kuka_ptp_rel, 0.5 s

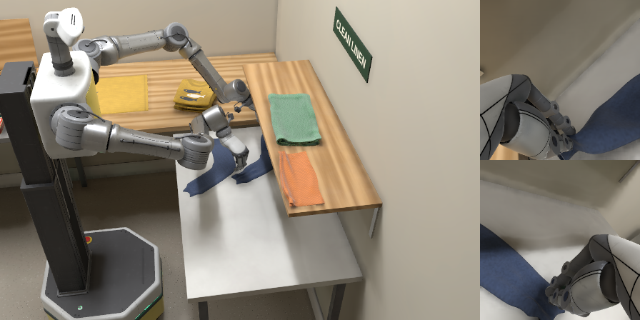R joints 72 18 -91 88 47 -101 139, 649 -5 821, 2 -3 -100, 64 -76 3, 0, tips 19 51 134, 27 57 136, 6 50 134, -11 52 132. L joints 78 47 -118 73 12 -18 108, 811 239 821, 17 0 -98, -96 21 -17, 0, tips 17 -44 135, 28 -56 136, 6 -56 135, -11 -52 131. Torso joints 729. Base. Camera 412 -1580 2194, 11 76 -64, 99 -15 0

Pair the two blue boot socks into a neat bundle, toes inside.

R: PTP_REL {A1 -0.01, A2 0.12, A3 0.08, A4 0.40, A5 0.00, A6 -0.25, A7 0.16}
R: SET_thumb({thumb_x 0.6, thumb_y 0.6, thumb_z -0.7})
R: SET_index({index_x 0.3, index_y 0.6, index_z 0.5})
R: SET_middle({middle_x -0.5, middle_y -0.7, middle_z 1.1})
L: PTP_REL {A1 0.01, A2 0.15, A3 0.05, A4 0.33, A5 -0.11, A6 -0.20, A7 0.04}
L: SET_thumb({thumb_x 0.4, thumb_y 0.9, thumb_z 0.7})
